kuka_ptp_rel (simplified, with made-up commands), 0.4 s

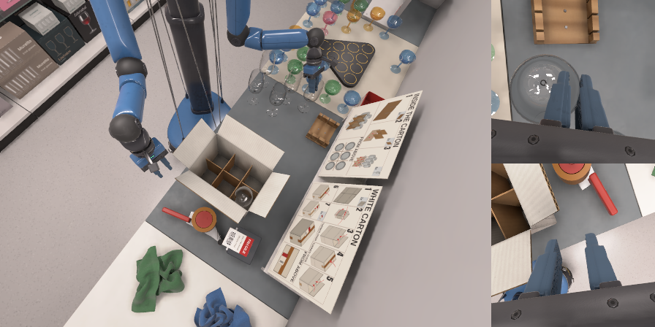R joints -5 29 90 9 -103 153, 638 -130 317, 25 18 -95, 58 -81 0, 30. L joints 69 -6 113 22 -87 151, 297 548 207, 47 17 -87, 57 -81 15, 12. Torso joints 822. Base. Camera 908 56 1105, -30 12 -94, 16 98 7

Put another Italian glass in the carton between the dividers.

R: PTP_REL {A1 -0.02, A2 0.07, A3 -0.16, A4 -0.01, A5 0.06, A6 0.00}
L: PTP_REL {A1 -5.34, A2 2.97, A3 9.41, A4 1.38, A5 -10.66, A6 2.70}
L: GRIP(0.1)
